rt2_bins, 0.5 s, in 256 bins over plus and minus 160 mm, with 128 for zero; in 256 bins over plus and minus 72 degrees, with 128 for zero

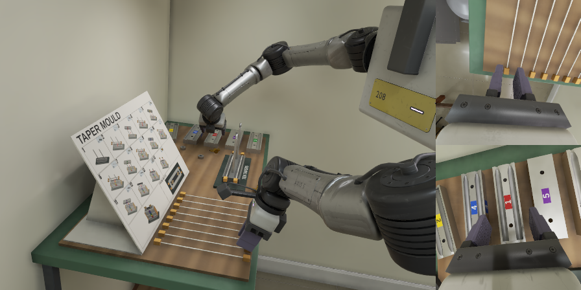R 384 -616 74, -26 -66 -71, -93 36 0, 72. L 437 74 68, 32 -12 -94, -36 -93 0, 23. Base. Camera 658 657 542, -21 -90 -38, -98 19 8

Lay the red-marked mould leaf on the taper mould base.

0 128 127 100 128 128 128 60 128 128 128 128 128 128 193 128 128 128
